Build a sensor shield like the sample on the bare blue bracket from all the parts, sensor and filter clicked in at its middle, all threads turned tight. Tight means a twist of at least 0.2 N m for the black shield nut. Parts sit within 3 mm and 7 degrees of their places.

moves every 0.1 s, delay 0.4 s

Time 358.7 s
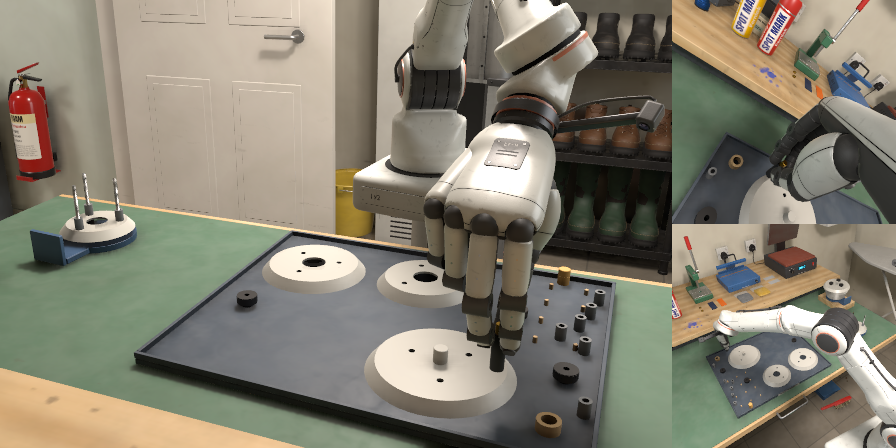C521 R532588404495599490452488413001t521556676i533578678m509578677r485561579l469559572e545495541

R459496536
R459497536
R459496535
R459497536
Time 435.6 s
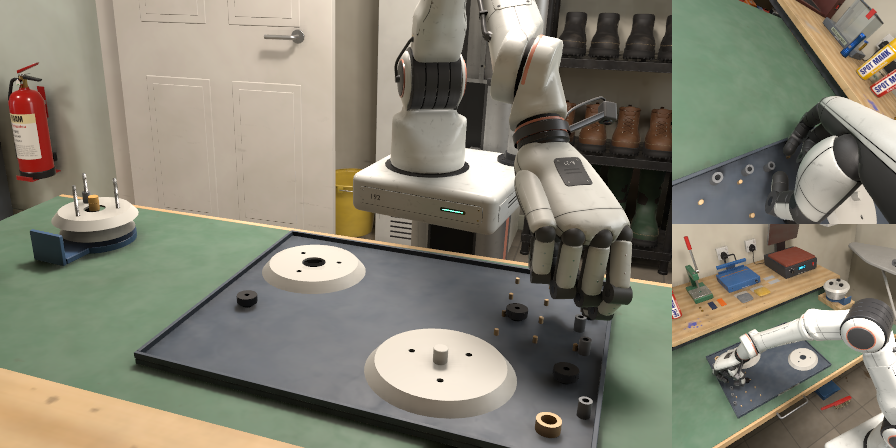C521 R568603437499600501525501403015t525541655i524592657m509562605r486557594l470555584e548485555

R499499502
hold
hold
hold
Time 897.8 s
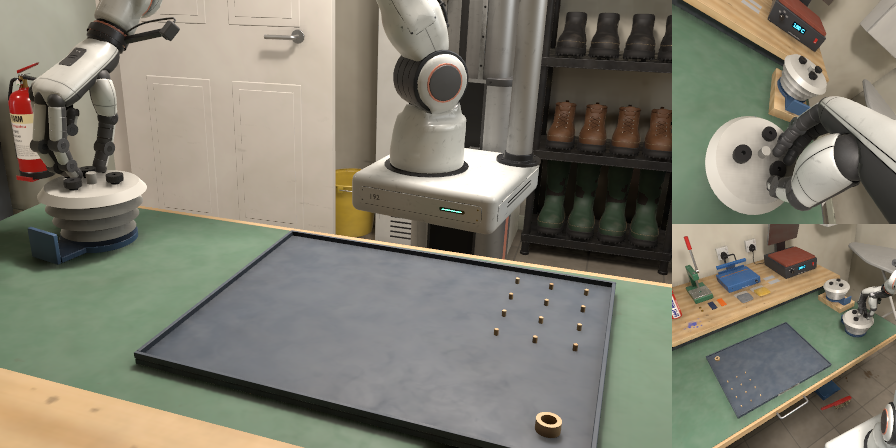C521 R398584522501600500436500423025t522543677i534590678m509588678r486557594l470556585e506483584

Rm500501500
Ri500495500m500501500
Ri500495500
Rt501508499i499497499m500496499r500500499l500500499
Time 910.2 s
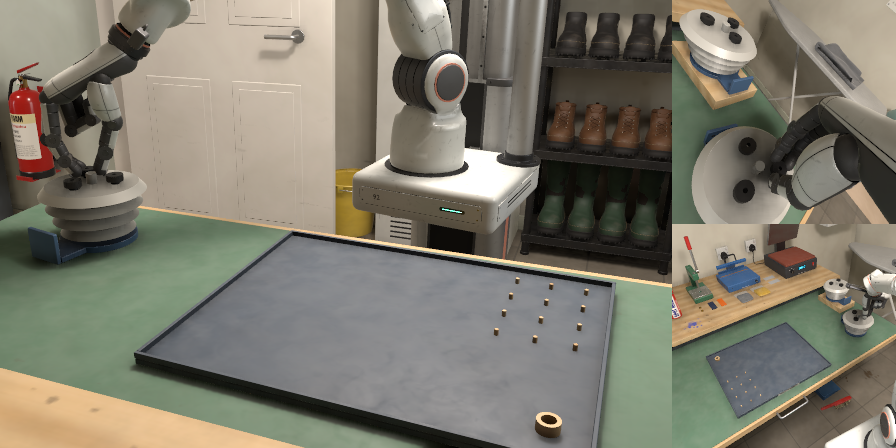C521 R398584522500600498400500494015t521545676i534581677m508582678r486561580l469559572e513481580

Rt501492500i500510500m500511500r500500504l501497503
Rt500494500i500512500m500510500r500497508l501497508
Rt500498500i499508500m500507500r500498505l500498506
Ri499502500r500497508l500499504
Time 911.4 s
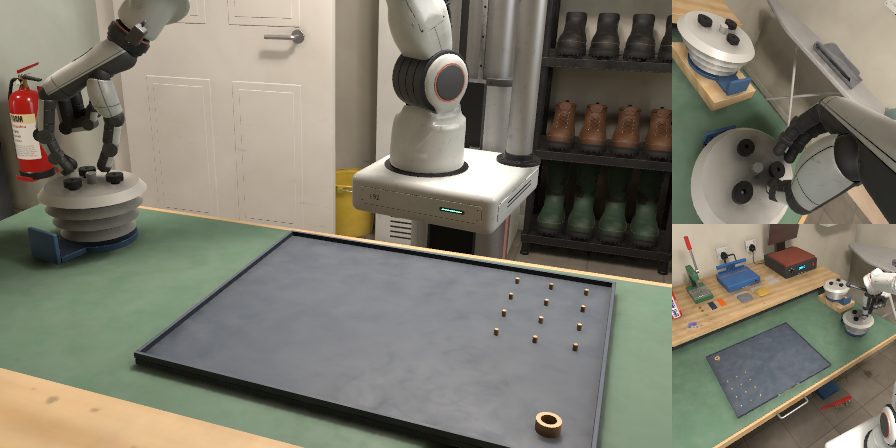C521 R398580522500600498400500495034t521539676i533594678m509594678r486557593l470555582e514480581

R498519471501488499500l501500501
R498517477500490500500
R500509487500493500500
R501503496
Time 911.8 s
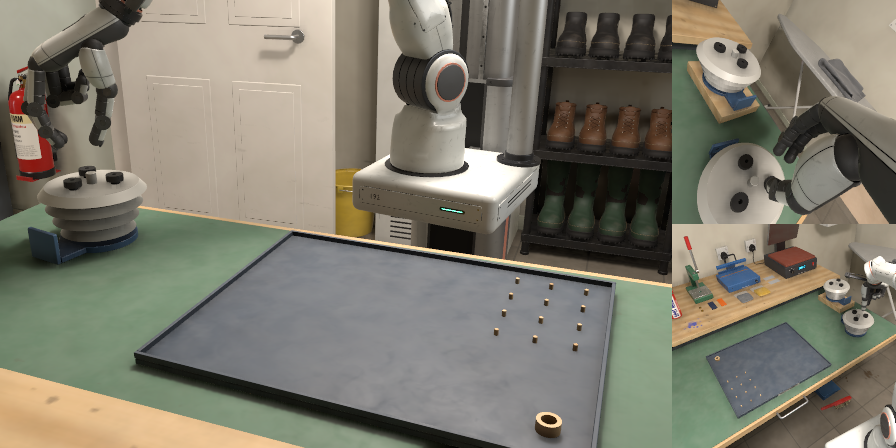C521 R397572514500600500402500482034t521539676i533594678m509594678r486557594l469556584e513481579

hold
hold
R500500500499500501500
R501506499
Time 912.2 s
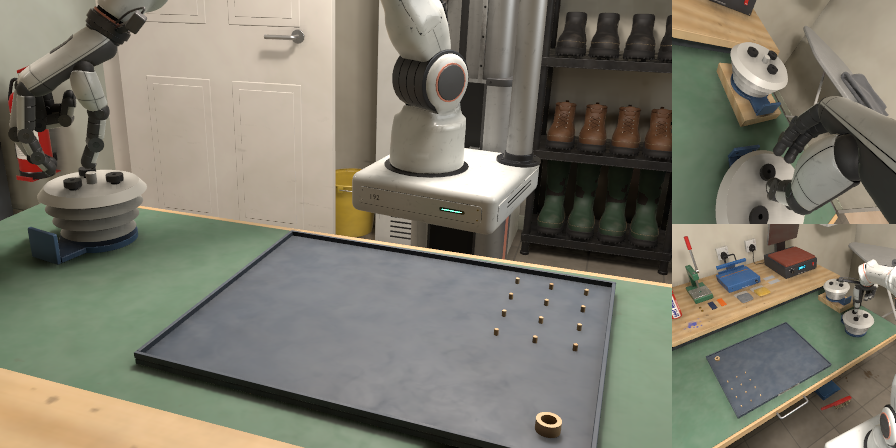C521 R397577508501600501404501471034t521539676i533594678m509594678r486557594l470556585e510483576

R502511498
R502514498
R502512499
R501507501
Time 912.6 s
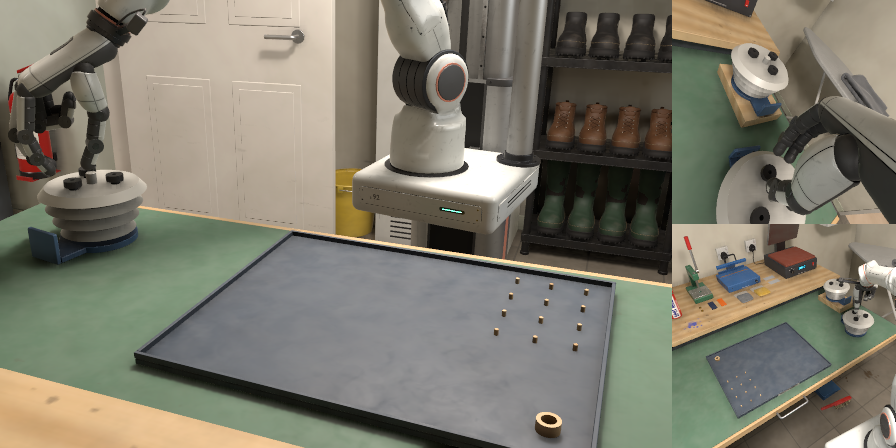C521 R397579507500600500404500471034t521539676i533594678m509594678r486557594l470556585e510483576

hold
R501499501
hold
hold
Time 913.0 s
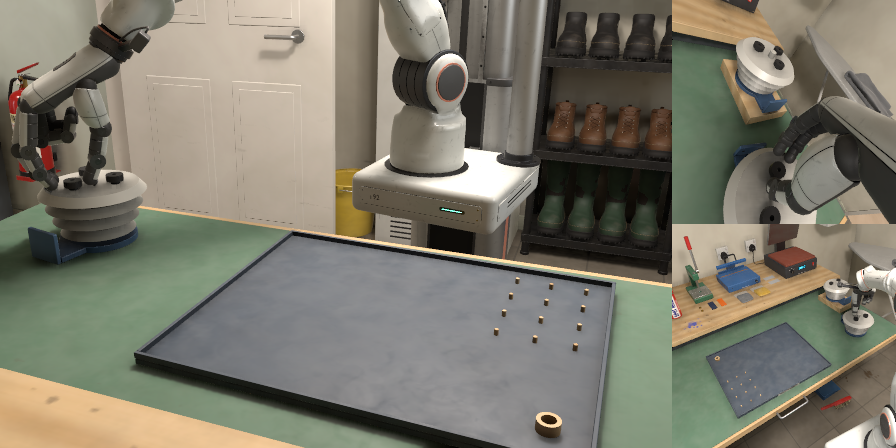C521 R397584506500600500404500471034t521539676i533594678m509594678r486557594l470556585e508484575

R501500501
hold
R500501501
hold
Rt500500501
hold
Rt500502500i500499500m500497500
R501500501t500506500i500497501m500495500
Rt500507500m500495500
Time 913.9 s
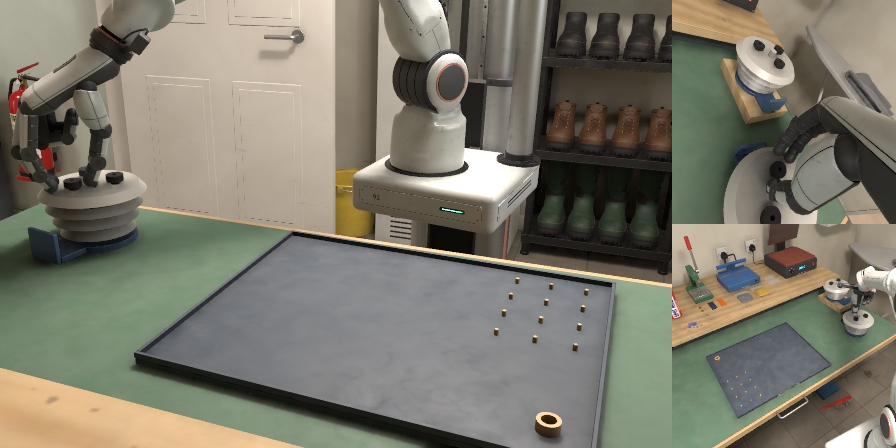C521 R397584507500600500404500471034t521539677i533594678m509594678r486557594l470556585e508484575

R501499501i500496500m500495500
Rt500501500i500494500m500495500
Rt500500499i500494500m500495500
Ri500494500m500495500
Ri500494500m500495500
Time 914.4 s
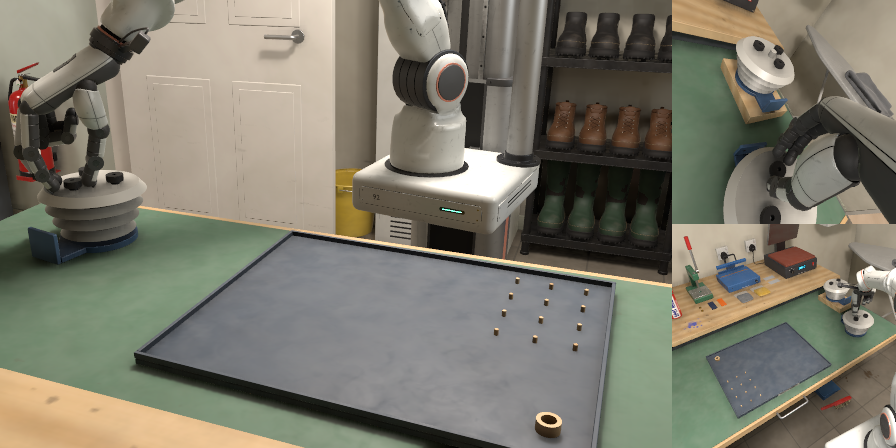C521 R397584507501600500404501471026t521542678i533591678m509589678r486557594l470556585e508484575

Ri500494500m500495500
Ri500494500m500499500
Rt500507498i500497498m500497498
Rt501519495i498492497m499492496r500501496l500500497
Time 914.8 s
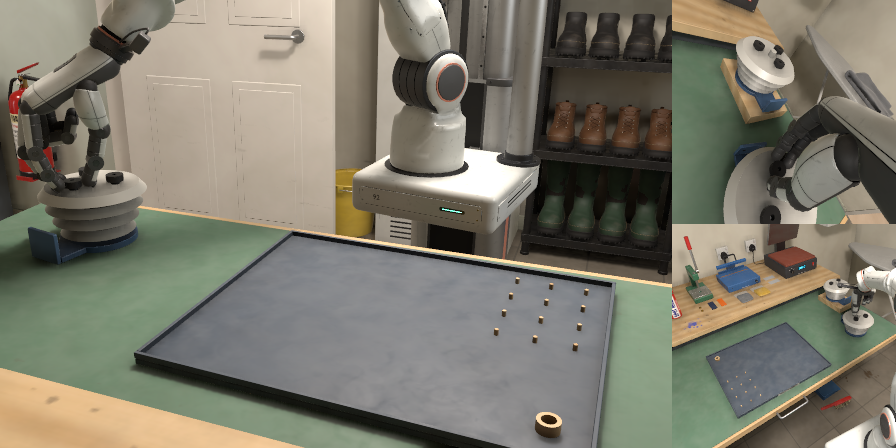C521 R397584507500600500404500471020t521542677i533584678m509583678r486557594l470556585e508484575

Rt503529491i497488495m499487494r500500496l501500496
Rt503526492r500500496
Rt503527492i498486495r500500496l501501496
Rr500500496
Rt503527491m499487494r500500496l501501497
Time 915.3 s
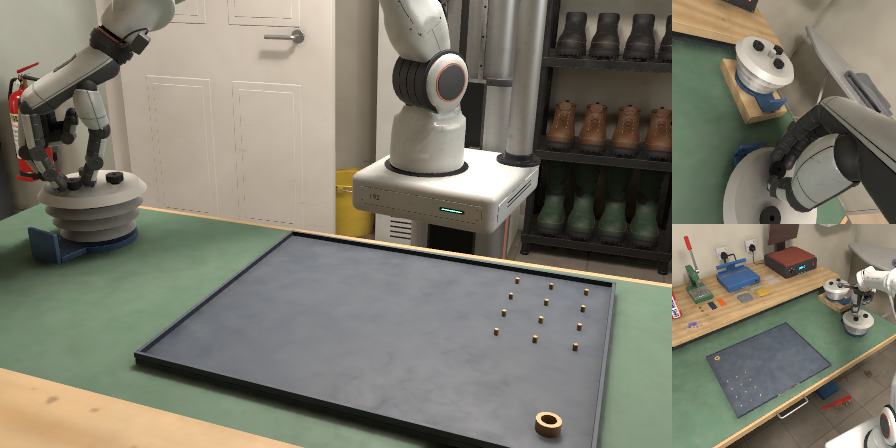C521 R397584507500600500404500471016t521543676i534581678m509581678r486558592l470556583e508484575

R501499500500501500500t503528491r500501496l500501497
R501499500500506500500t503529490i496486494r500501496l500501497
R501499500499512500500t503530490i496485494m499486494r499501496l500501497
R501499501500515500500r499501496l500501497
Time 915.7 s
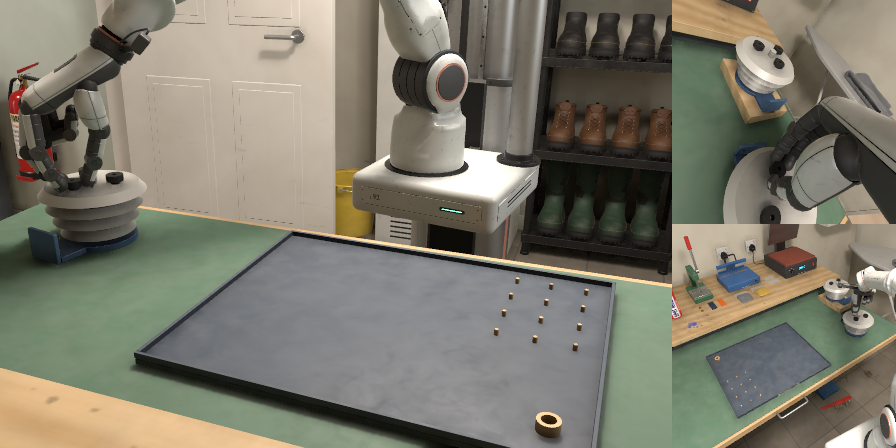C521 R397584507500600500404500471015t521544676i534581678m509581678r486557587l470557578e509484575

R501499501500516500500
R501500501500516500500
R500499501500516500500t507529490m499485493r500502499l500501499
R500499501500515500500
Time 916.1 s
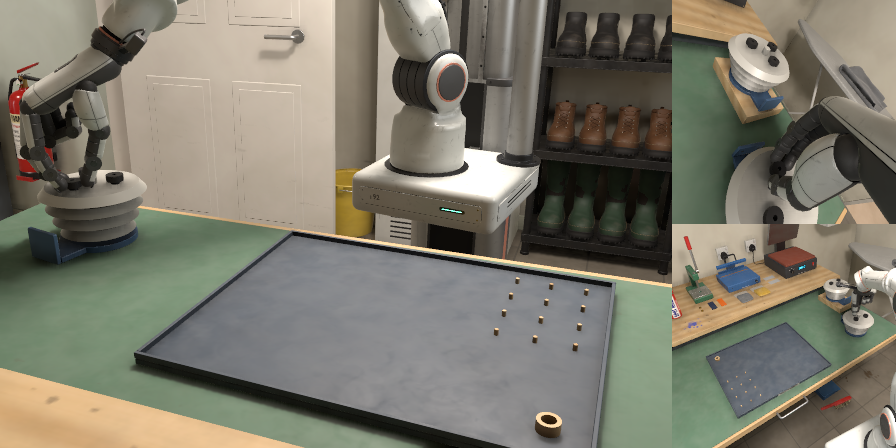C521 R397584507500600499401500483015t520544676i534580678m509581678r486558582l470558575e509485573

R501499501500515500500
R501499501500515500500
R501500501500516500500t508526492i497488496m500487494r499501499
R501500502500516500500t508520494i498490496m500490495
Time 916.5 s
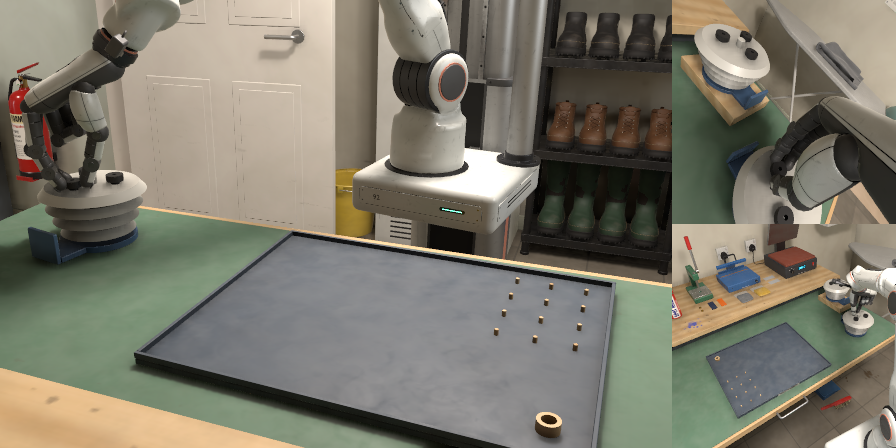C521 R397584507500600499400500507013t518545676i534579678m508580678r486559580l469559573e508486570

R501500502500515500500t508522494m500489495
R501500501500515500500t508525492i497488495m500488494
R501500501500516499500t507522493i497489496m500489495
R501500501500516499500t508525492i497488496m499487494
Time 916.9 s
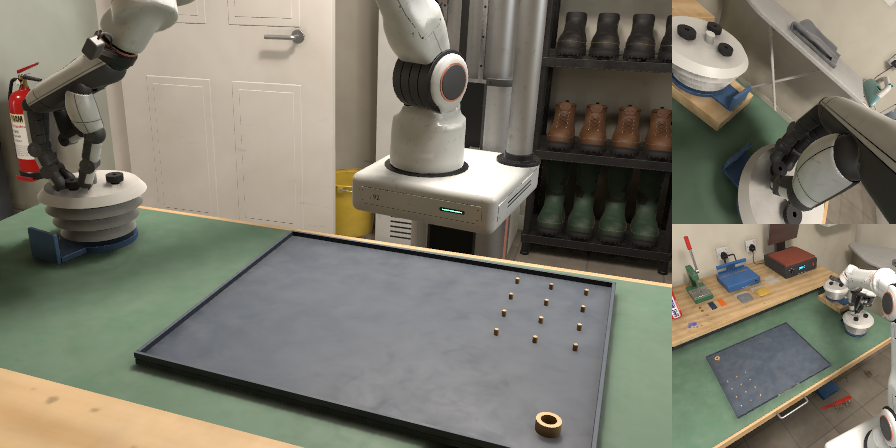C521 R397584507499600498405500530013t518545676i534580678m508580678r486561579l469560572e506488566

R501500501500515499500t508528491i496487495m499486493
R501500501500515500500t509529490i496486494m499485493
R501500501500516500500
R501500501500515499500
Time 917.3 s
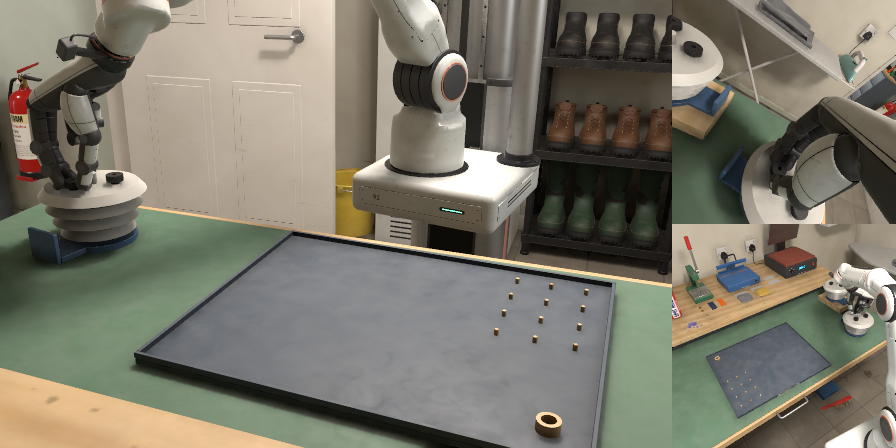C521 R397584507499600497414500552013t519545676i534580678m509580678r485561579l469560572e503492562

R501500501500516499500
R501500501500516500500
R501500501500514500500
R501500501500509500500
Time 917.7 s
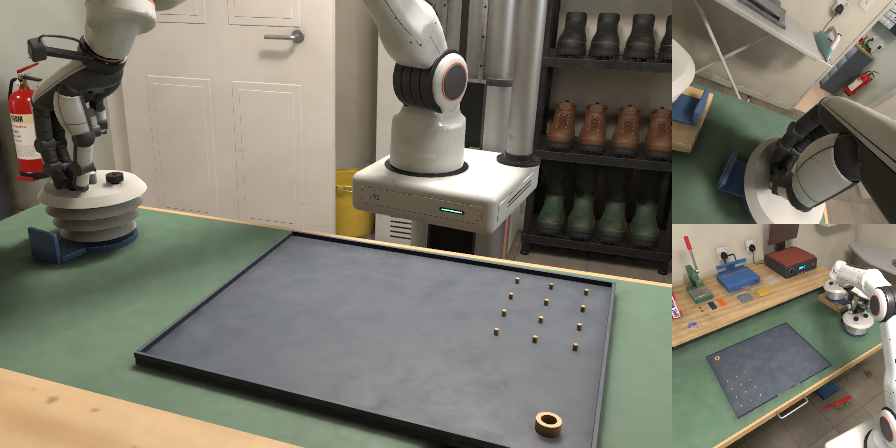C521 R397584507498600498428500570013t520545676i534579678m509580678r485561579l469560572e500497557

hold
hold
Rt507522493i498490496m499489495
Rt502508498i499496499m500496498
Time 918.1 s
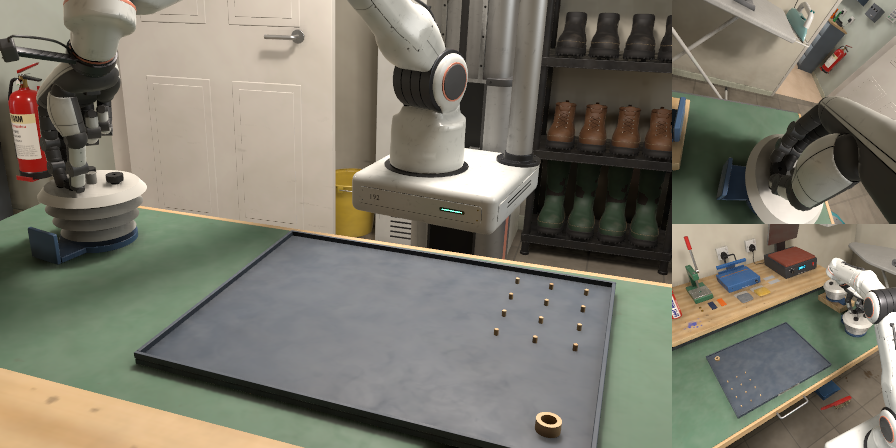C521 R397584507498600498445500583013t520545676i534579677m509580678r485561579l469560572e496503553

Rt500499500i500501500m500501500
Rt500499500m500501500
Rt500498500i500502500m500502500
Rt500498500i500502500m500502500
Rt501495500i500507500m500508500r500499502l500499502
Rt501492500i500513500m500514500r501496504l500500504
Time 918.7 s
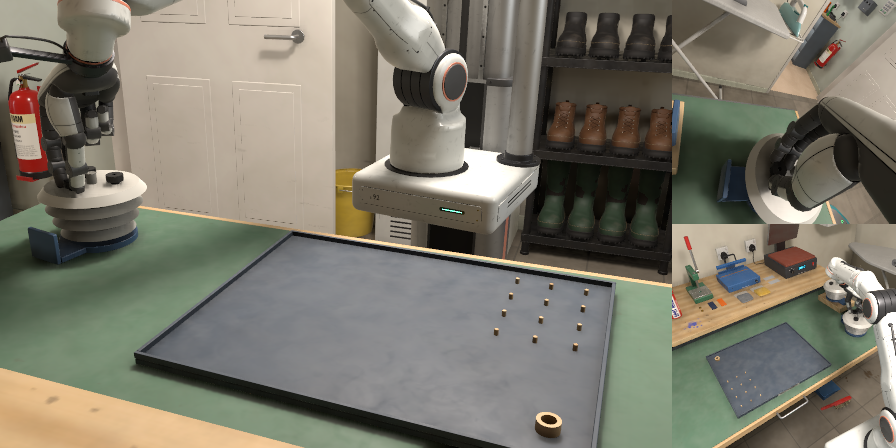C521 R397584507498600498446500584017t520543676i534581678m509582678r485561579l469560572e496503553

Rt502492500i499512500m500514500r500497509l500498505
R501499500t502493500i499506500m500511500r500499506l502497508
Ri500502500r500500504
Rt500503500m500502500r500500507l501498506
R500499501500499500500t500512498i500497499m500495499r500500504l501500502
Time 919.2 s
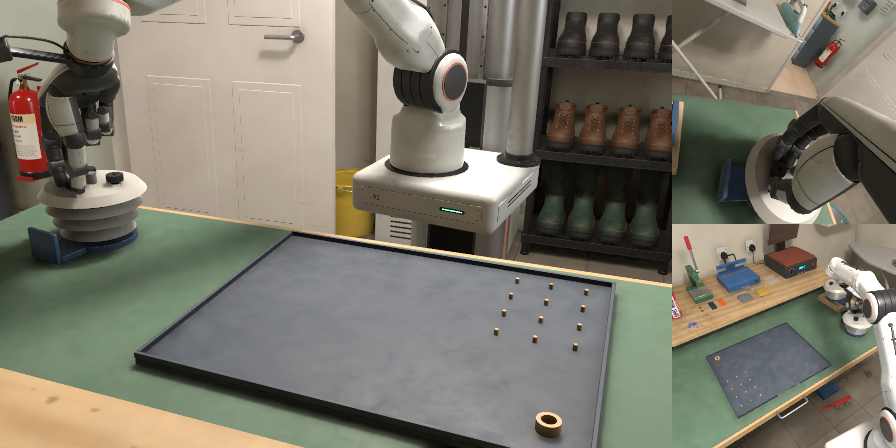C521 R397584507498600498446500584032t520538676i534591678m509592677r486558582l468559575e496503553

R500499501500493500500t501523496i499492498m499490498r500501499l500501498
R500498501500486500500t502529492i498487497m499486496r500500496l501501496
R501498501500479500500r500500496
R500498502500474500500t501517495m500495499r500501496l501501497
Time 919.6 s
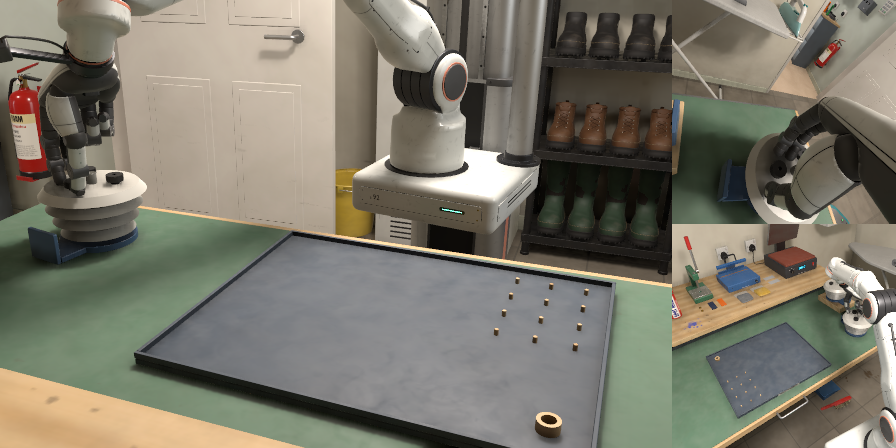C521 R397584507498600498446500584041t522535676i534595678m509599677r486557591l470555583e496503553

R499497503500473500500t499508498i500498500m500500501r500501496l501501497
R499497502500472500500t497500500i500501500m501504502r500501496l500501497
R499498502500472501500t495493502i501505502m501507503r500501496l500501497
R499498503500472501500t495493502i501506502m500507503l500501497
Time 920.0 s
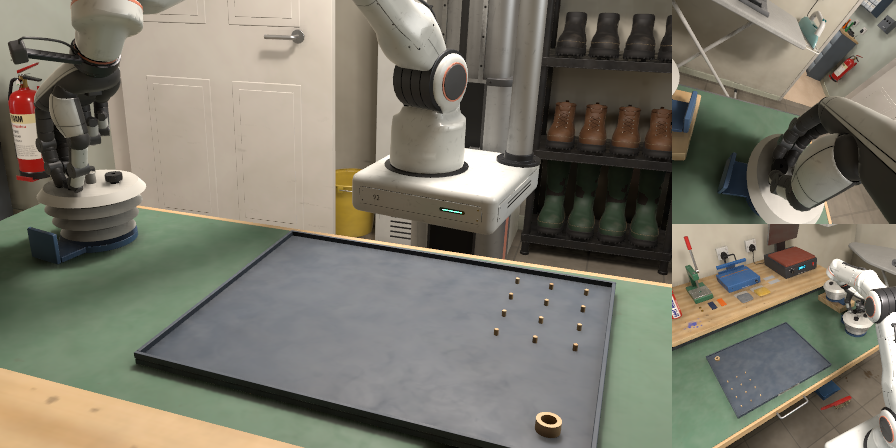C521 R398584506499600498427501568015t524550674i532586676m508587674r486557588l470556580e501496558

R500498503500472500500t496493502i501506502m500503502r500500507l500499505
R501499501500472500500t498495500r500498510
R501499500499473500500t499496500i500502500r499500506l500498505
R501499500499473500500t500499500r499500503l500500502
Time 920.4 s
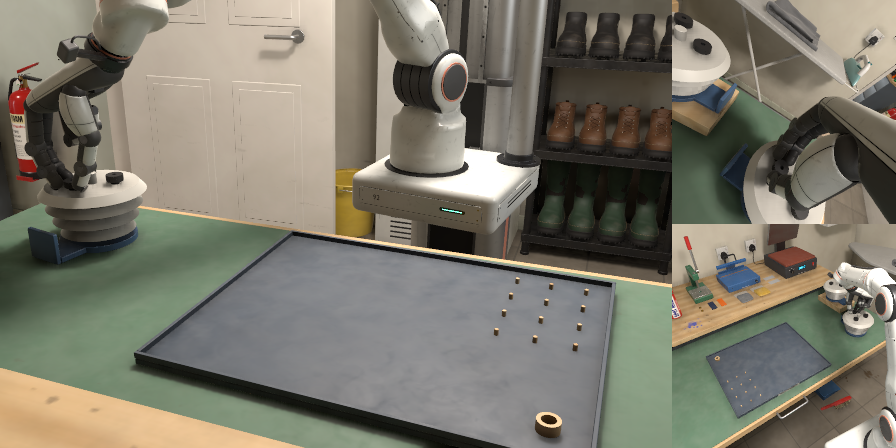C521 R397584506500600500406500533025t524544676i533589677m509592677r486559583l469558575e506489566

R501500501499477500500r500500503l500500502
R501499501499483500500t501501500i500501500r500500503l500500502
R501499501499490500500r500499502l501500502
Rl501499501
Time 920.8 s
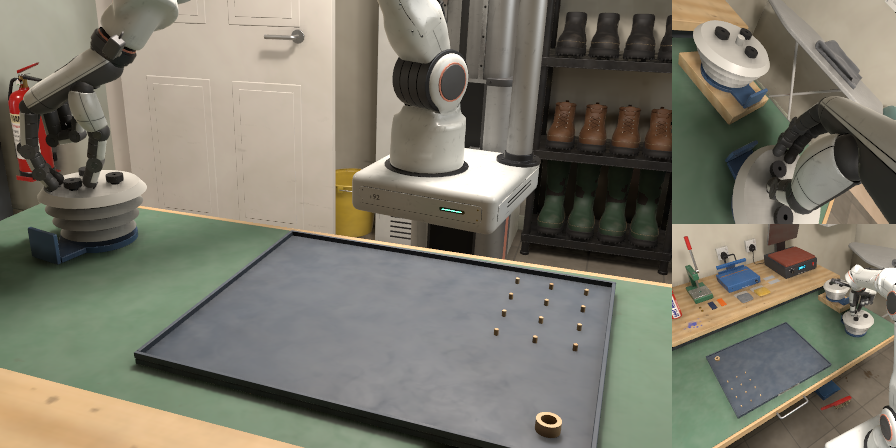C521 R397584506501600501400501492034t521538676i533593678m509593678r486558590l469557581e508485573

Rl501499501
Rl501499501
R500499501500500500500t500503500i500497500m500497500
Rt500505500i500495500m500494500
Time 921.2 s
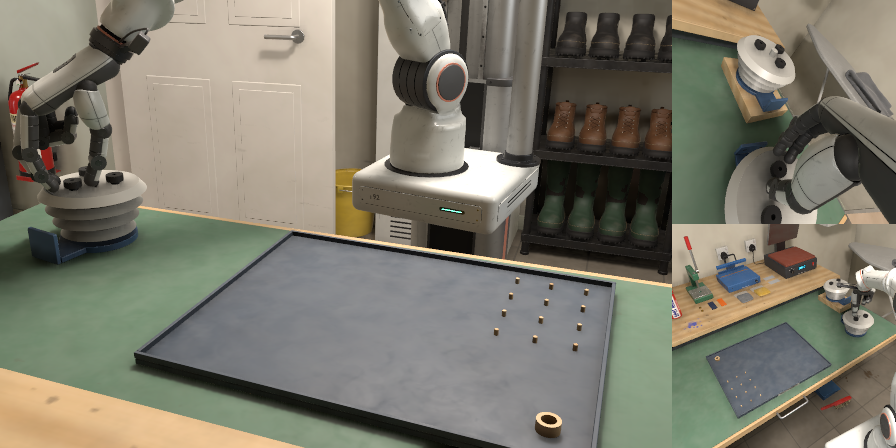C521 R397584506501600501405501470033t521539677i533594678m509593678r486557594l469557583e508484575

R500499501i500495500
Rt500504500i500495500m500494500
R500499501t500499500i500495500m500494500
Ri500495500m500494500
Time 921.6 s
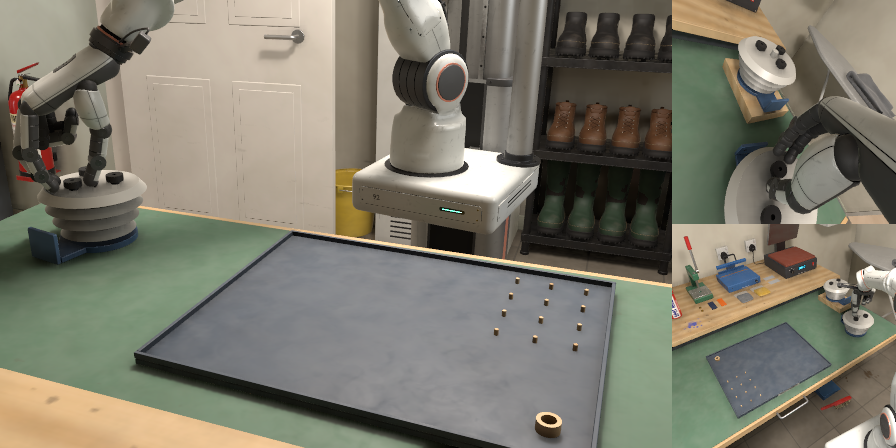C521 R397584506501600501405501470028t521541677i533592678m509591678r486557594l470555584e508484575

Ri500494500m500494500
Ri500494500m500494500
Ri500494500m500499499
Rt500507499i500497499m500496498
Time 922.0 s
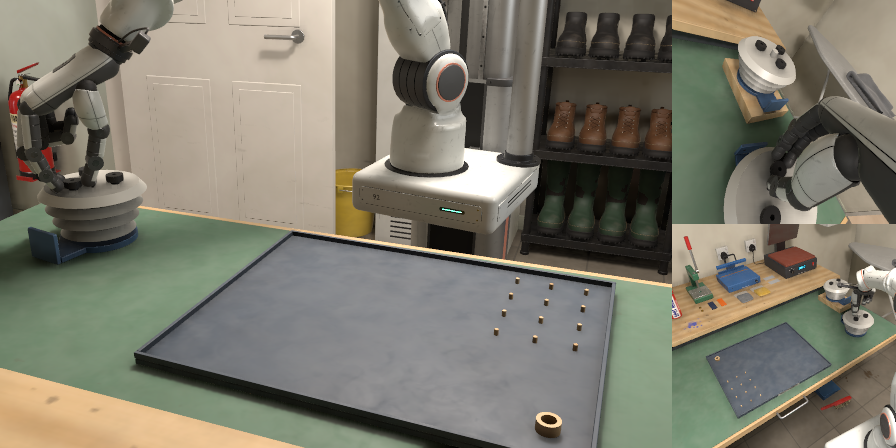C521 R397584506501600501405501470021t522541677i533585678m509583678r486557594l470555584e508485575

Rt501518496i499493497m499492496r500501497l500500498
Rt502529491i497489495m499487494r500500496l501500496
Rt502524493i498490496m499488495r500500496
Rt502522493i498489496r500500496l501501496
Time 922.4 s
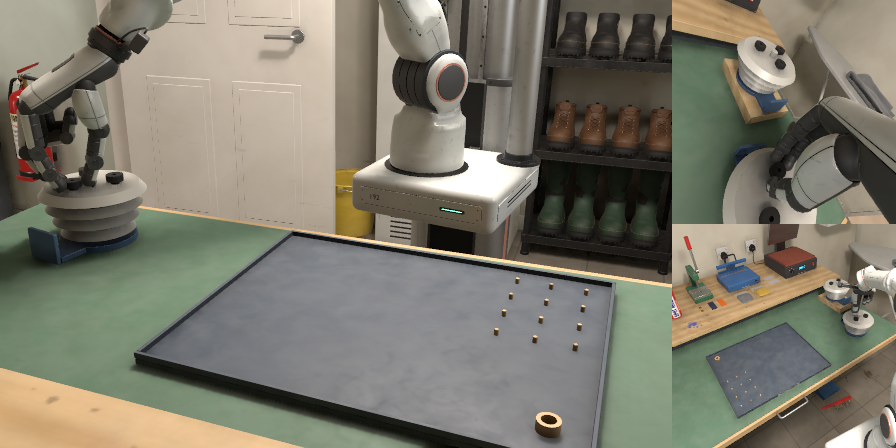C521 R397584506501600501405501470018t522541677i534581679m509581678r486557594l470555584e508485575

Rt503524492i498487495m499486494r500500496l501501496
Rt503528491i497486495m499485493r500501496
R501498501t504530490i496485495m499484493r500501496l500501497
Rr500501496l500501497
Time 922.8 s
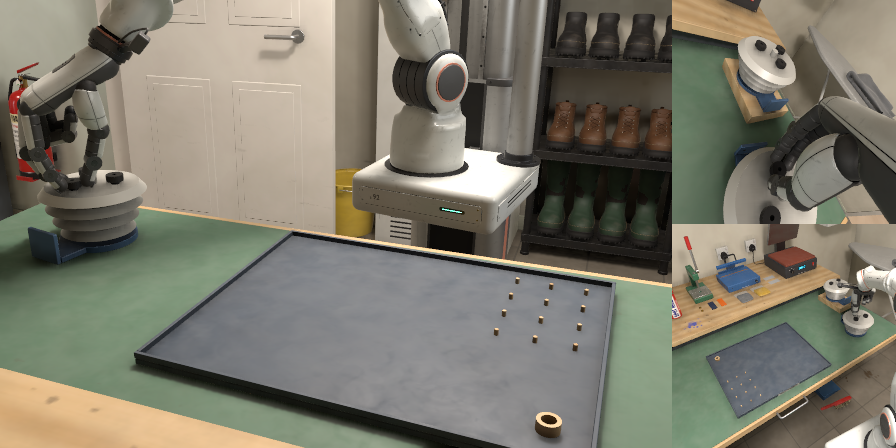C521 R397584506501600501405501470015t521544677i534581678m509580678r486557589l470556580e508485575

Rr500501496l500501497
Ri497485494r500501496l500501497
hold
Rr499502498l500501498
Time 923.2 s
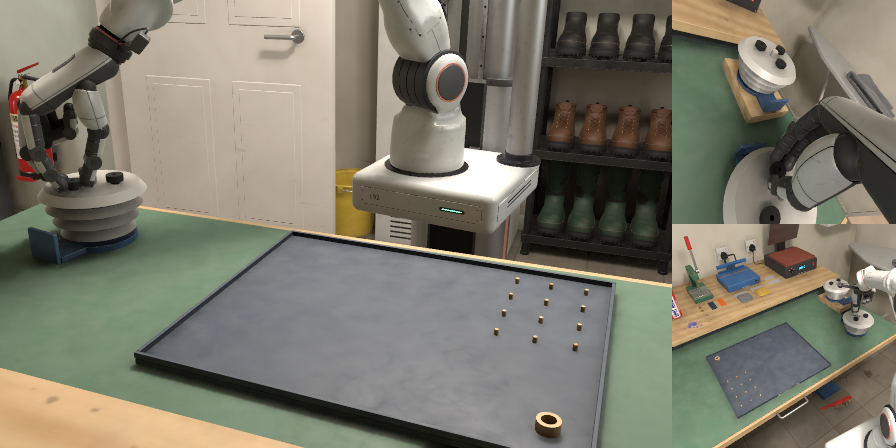C521 R397584506501600501405501470015t521544677i534580678m509579678r486557584l470557576e508484575

hold
hold
R501498502500504500500r500502499
R501498501500510500500
R501498501500514500500
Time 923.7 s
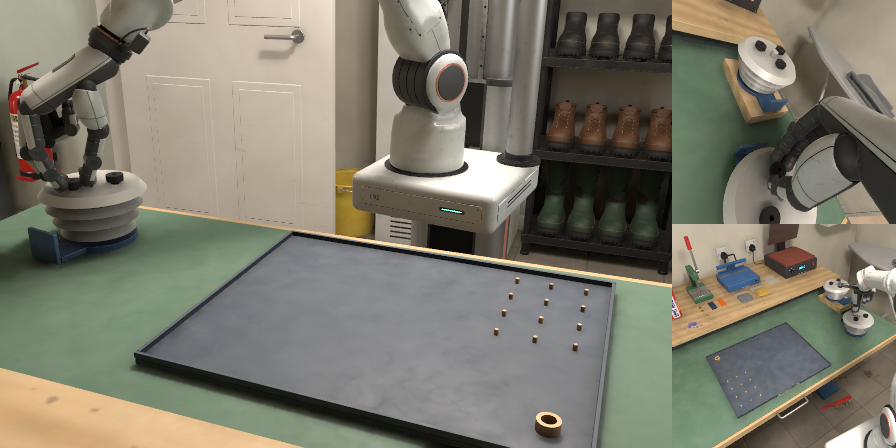C521 R397584506501600501405501470014t521544677i534580678m509579678r486559580l469559572e508484575

R501499501500516500500
R501499501500516500500
R501499501500516500500t506531489
R501499500500516500500
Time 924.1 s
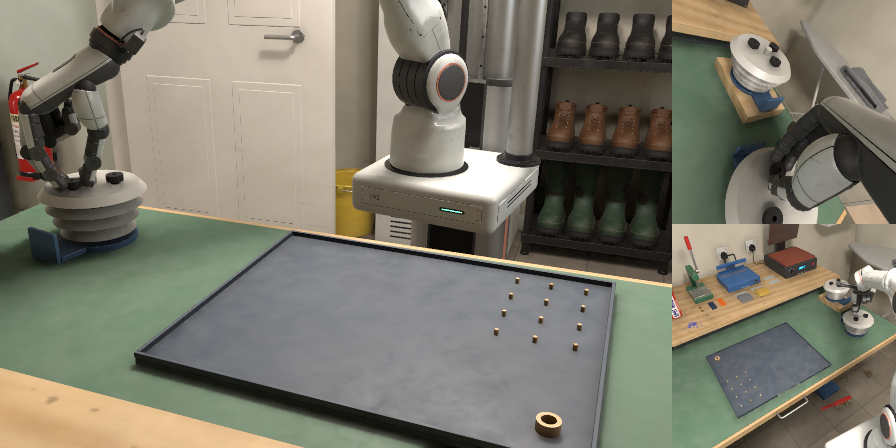C521 R397584507501600500402501482015t520544677i534580678m509580679r486561579l469559572e508485574

R500499500500515499500
R500499500500515499500
R501499501500515500500t509532490m499483492
R501499501500516500500
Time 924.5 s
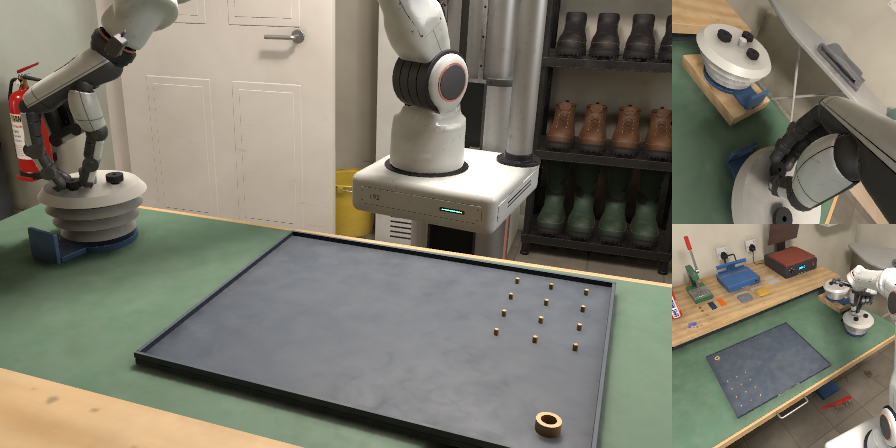C521 R397584507500600499400500505015t519544676i534579678m509580679r486561579l469559572e508486570

R501500501500516500500
R501500501500516500500
R501500500500516500500
R501500500501515500500t511532489i497488495m499482491
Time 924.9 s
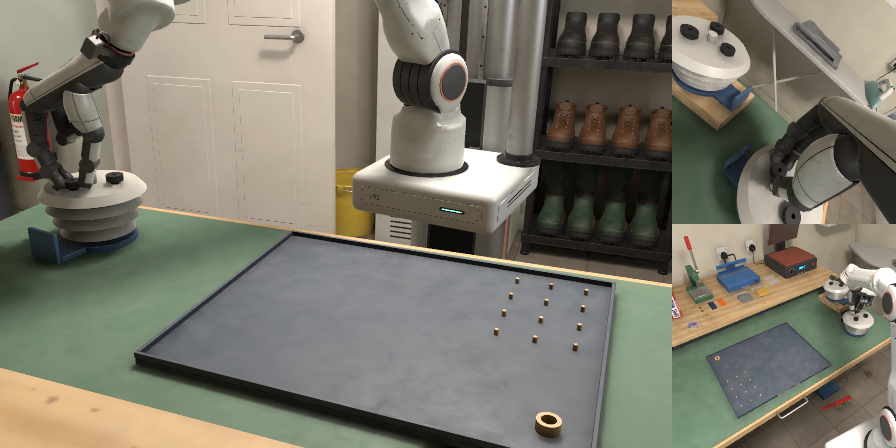C521 R397584507500600499404501528015t518543677i534578678m509580679r486561579l469559572e506488567

R501500500501515500500
R501500501500512500500
R501500501500506499500
R501500501500502499500
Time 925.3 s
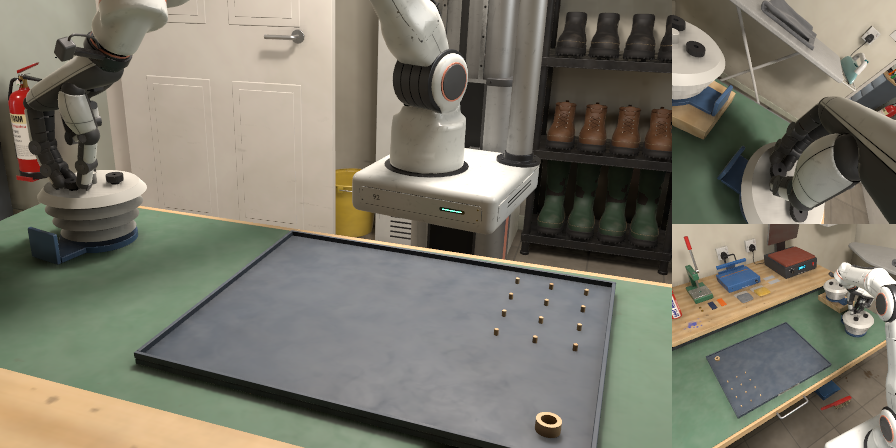C521 R397584507499600499413500549014t519544677i534578677m509580679r486561579l469559572e503492562

hold
hold
R501500501499504500500
R501500501499510500500
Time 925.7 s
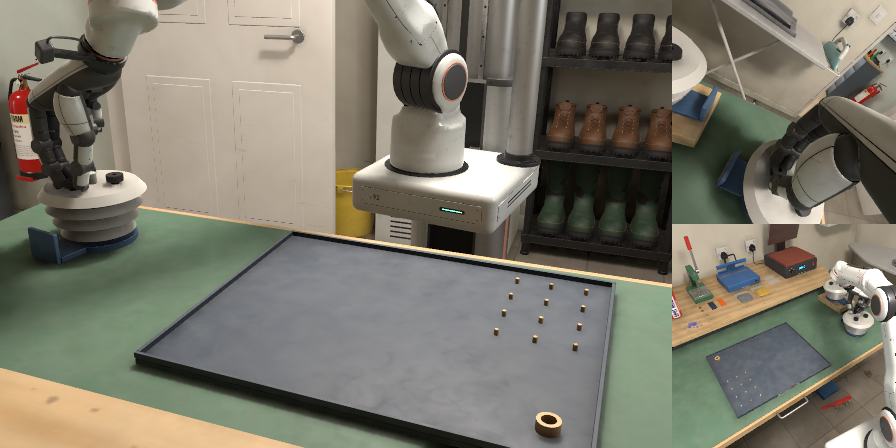C521 R397584507499600500419500559013t520544677i534577677m510581679r486561579l469559572e502494560

R501500500500515500500
R501500500500516500500t511531489m498481490
R501500500500516500500
R501500501500517500500
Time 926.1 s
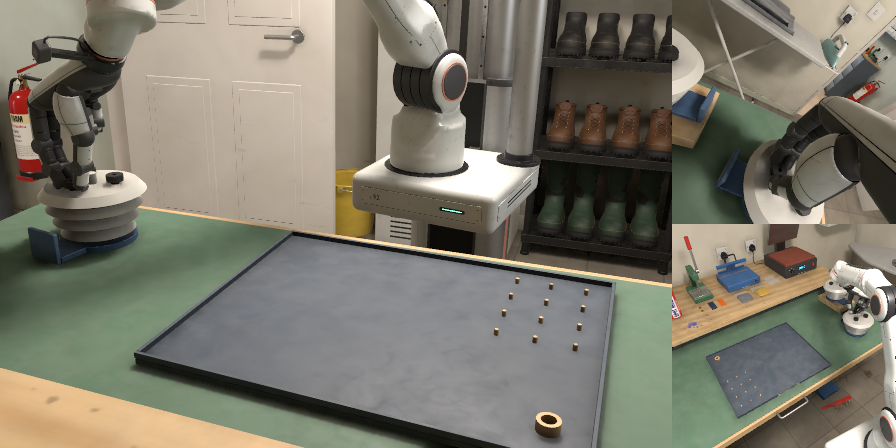C521 R397584507499600499423500564013t520544677i534577677m510581679r486561579l469559572e501496558

R501500500500514500500
hold
hold
hold
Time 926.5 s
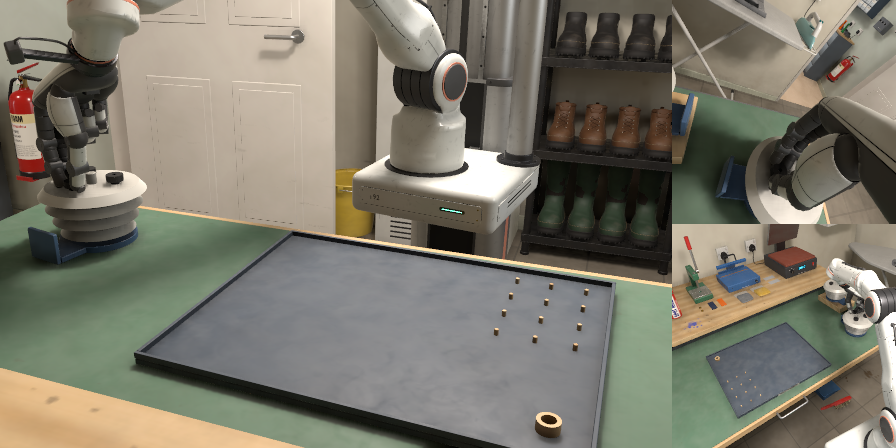C521 R397584507498600500440499580013t520544677i534577677m510581679r486561579l469559572e496502553

Rt506516496i499495498m498490496
R501499500t499500500i500499500m500499500
Rt500499500i500501500m500501500
Rt501498500i500502500m501501500
Rt501498500i499502500m500502500
Rt501498500i500503500m500502500
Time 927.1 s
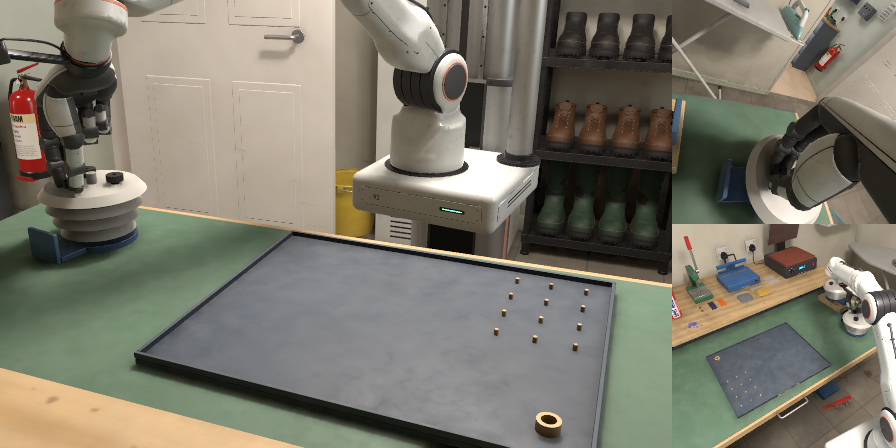C521 R397584507499600500445499583015t520544677i534578677m510582679r486561579l469559572e495504552

Rt501494500i500512500m500512499r500498505l501498505
Rt501495500i500514500m499514499l500498504
Rt501498500m499512499r500498510l501498508
Ri500504501m499502500r500498507l500499505
Rt501501500m500497500r500500505
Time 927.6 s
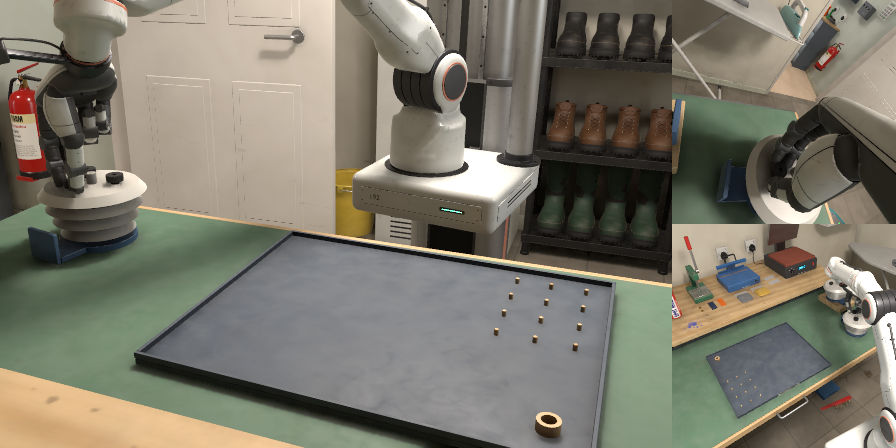C521 R397584507499600500445499584024t520540677i534584678m510586679r486560580l469558573e495504552

Ri500499500r500500503l500500502
R501498501500496500500t501501500m500498500r500500503l501500502
R501498501500490500500l501500502
R501499501500483500500t500501500r500499502l501500502
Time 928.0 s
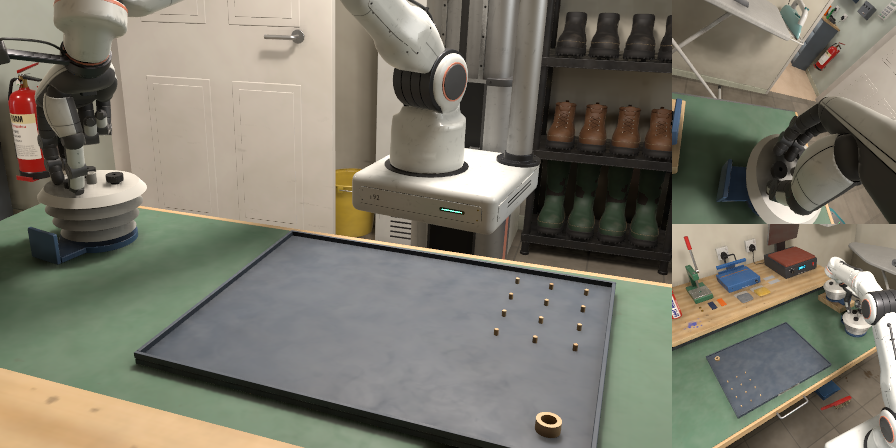C521 R397584507499600500445499584036t521538677i534595678m509596678r486558590l469556580e495504552

R500499501500477500500l500500502
R501499501500474500500
R501499501500472500500l500499501
R501499501500472500500
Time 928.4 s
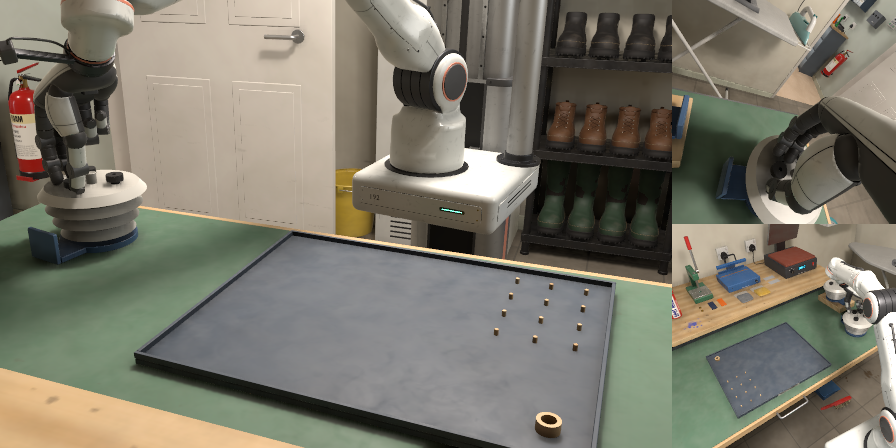C521 R397584507499600500433499575034t522538677i534594678m509594678r486557593l470556583e498500555

R501499501499473500500
R501499501499473500500
R501499501499473500500t499500500
R501499501499473500500
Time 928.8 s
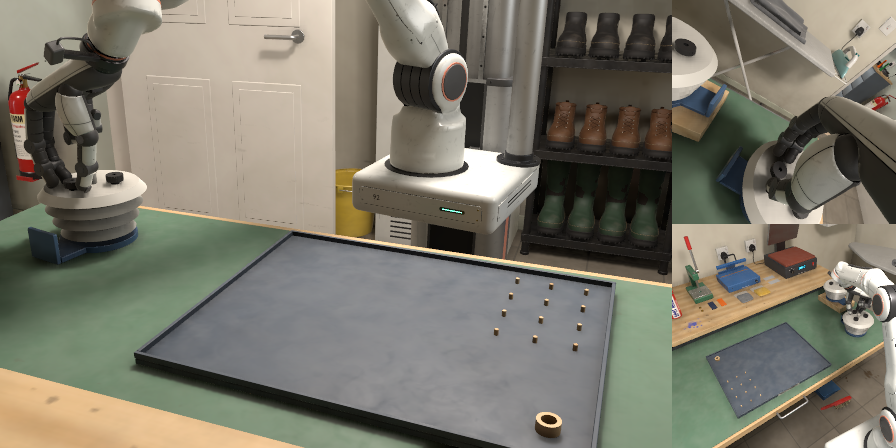C521 R397584507500600501409500542033t522539677i534594678m509594678r486557594l470555584e504491563

R501499501499473500500
R501499501499475500500
R501499501499479500500
R500499501499486500500
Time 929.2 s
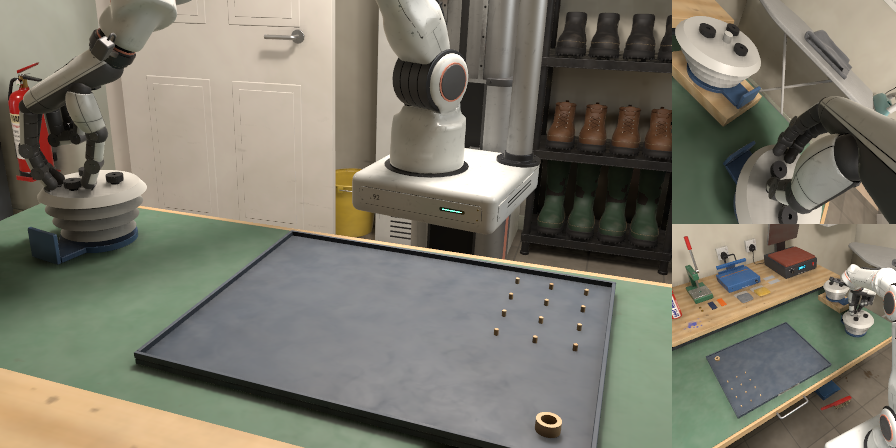C521 R397584506501600501400501502033t521539677i534594678m509594678r486557594l470555584e508486570

R500499501
R501499501499499500500
hold
hold
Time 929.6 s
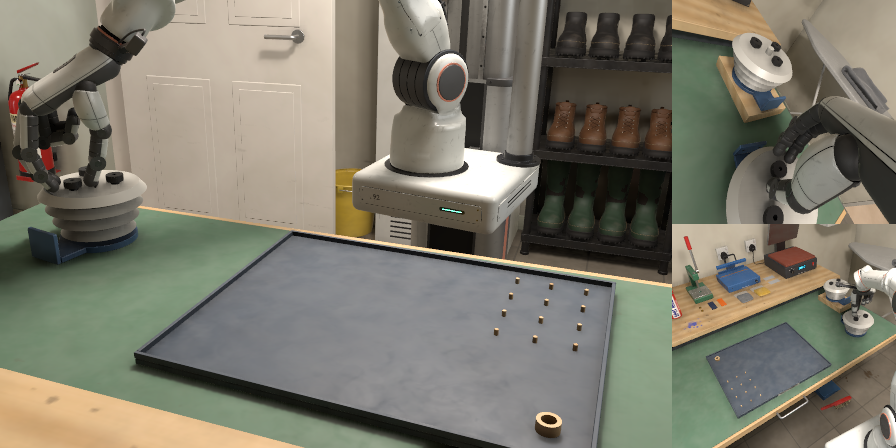C521 R397584506501600501404501471033t521539677i534594678m509594678r486557594l470555584e508485574

hold
R500499502t500505500i500496500m500495500
hold
Rt500505500i500495500m500494500
Rt500499500i500495500m500494500
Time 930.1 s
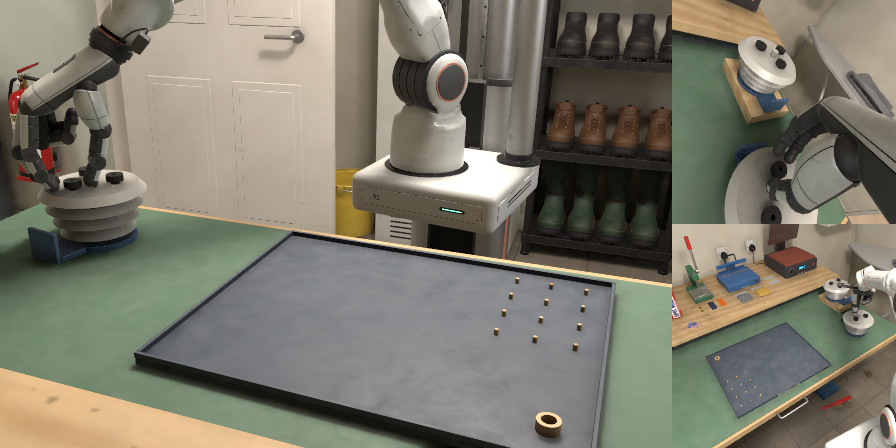C521 R397584506501600501404501471033t521539677i534594678m509594678r486557594l470555584e508484575

Ri500495500m500494500
Ri500495500m500494500
Ri500495500m500494500
Ri500495500m500494500
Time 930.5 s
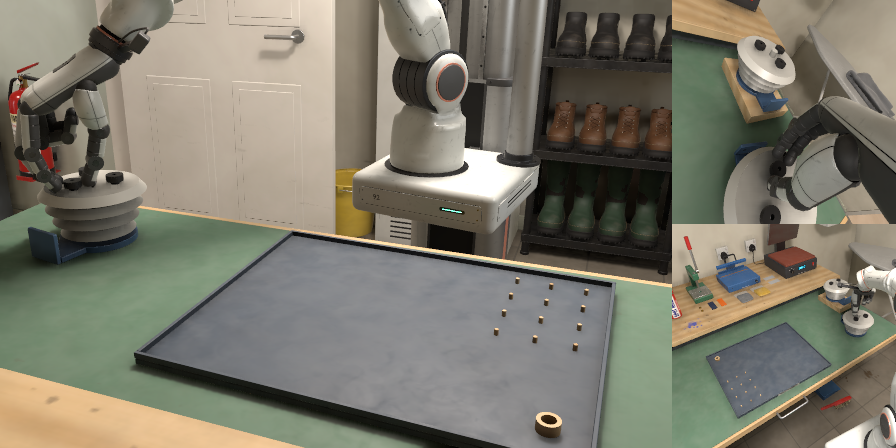C521 R397584507501600501404501471024t521542677i534588678m509587678r486557594l470555584e508484575

R501499501i500495500m500500499
Rt500503500i500499500m500497499
Rt501514497i499495498m499493497r500501498l501501499
Rt502525493i497490496m499487495r500500496l501501496
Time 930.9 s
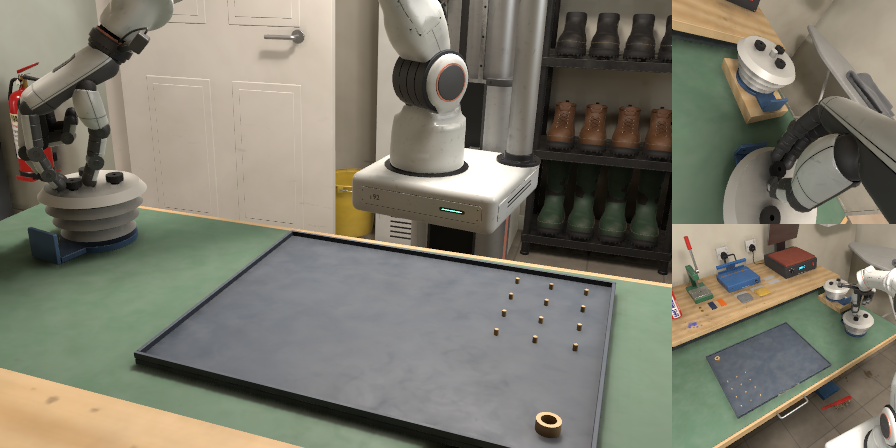C521 R397584507501600501404501471019t521540677i534581678m509581679r486557594l470555584e508484575

Rm499487494r500500496
R501499501i498489496m499487494r500500496l501501496
Rr500500496l501501497
Rt503524493i498488496m499486494r499500496l501501497
Rr499501496l500501497
R501499501500501500500t503525492r500501496l500500497
